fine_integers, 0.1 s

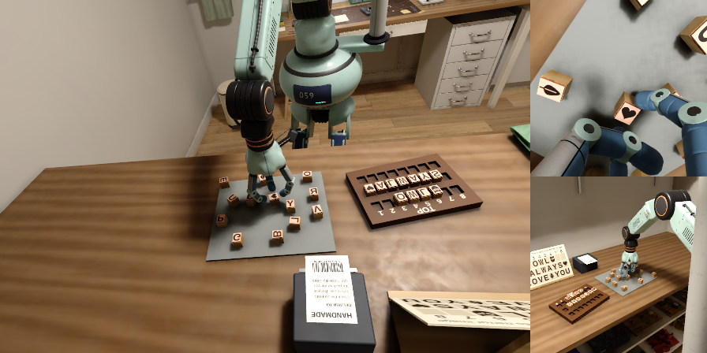R 601 13 862, -1 0 -100, 87 50 0, 40, tips 0 28 102, 23 14 147, -25 15 146. Camera 1024 230 1356, -64 -35 -68, -32 93 -17
60052,1254,86249,-15733,-27103,-5,4011,0,2841,10247,2292,1358,14652,-2521,1453,14642

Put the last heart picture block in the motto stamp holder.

60054,1251,85355,-15828,-27052,-8,4012,0,2835,10182,2366,1402,14674,-2487,1442,14632
